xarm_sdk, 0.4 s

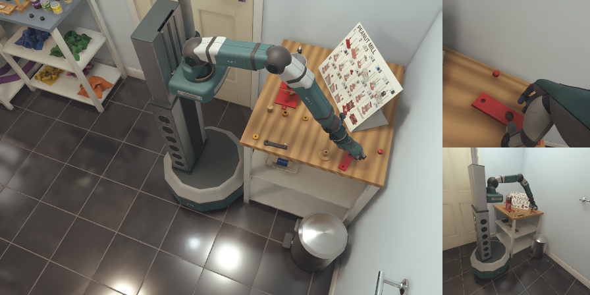R 765 -14 787, 7 20 -98, 95 -32 0, 28, tips 16 17 107, 16 77 108, 6 43 74. Base. Camera 576 -885 2125, -23 45 -86, 93 37 -6
arm.set_servo_cartesian([765.5, -14.0, 786.6, 179.9, -12.1, 71.3])
arm.set_gripper_position(247)
arm.move_thumb(15.7, 17.2, 107.0)
arm.move_index(16.2, 76.7, 107.7)
arm.move_middle(6.0, 43.5, 74.0)
base.move(0.0, 0.0, 0.0)

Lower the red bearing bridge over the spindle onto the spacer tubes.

arm.set_servo_cartesian([766.7, -14.5, 764.0, 179.9, -12.2, 71.3])
arm.move_thumb(15.9, 16.9, 106.9)
arm.move_index(16.3, 77.2, 107.8)
arm.move_middle(6.0, 43.5, 74.4)
